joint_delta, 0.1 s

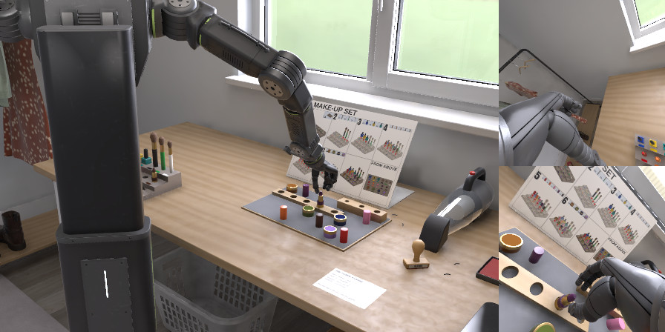R joints -56 51 13 80 0 -21 96, 156 -641 843, 0 0 -100, 53 -85 0, 28, tips 12 19 105, 20 59 105, 5 59 105, -8 33 55, -18 33 50. L joints 131 25 -112 102 88 -68 77, 546 32 1351, 0 0 -100, -100 0 0, 81, tips 13 10 103, 18 -89 104, 3 -90 105, -11 -90 102, -24 -88 86. Torso joints 917. Base. Camera -1330 -223 1511, 92 -12 -36, -13 -99 0

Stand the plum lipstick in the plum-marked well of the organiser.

R566478460443483517484501m500500500r500500500l500500500 B500500500
